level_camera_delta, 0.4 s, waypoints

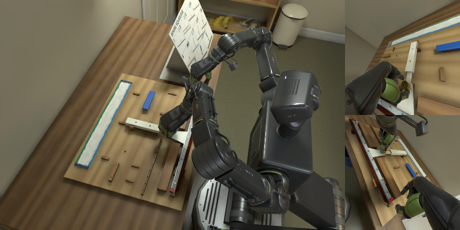R 147 860 818, 0 100 -1, -95 0 -31, 18, tips 15 24 124, 16 70 125, 6 43 74, -10 40 66, -21 39 60. L 22 883 600, 0 100 0, 93 0 37, 18, tips 15 -24 124, 15 -70 125, 6 -43 74, -10 -40 66, -21 -39 59. Base. Camera 945, 3 79 61, 100 -4 0

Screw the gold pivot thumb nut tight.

R499500500500500500499t500500500i500500500m500499500r500500499l500500499 L503500501499429499499t500499500i500501500m500500500r500500500l500500500 B500500500
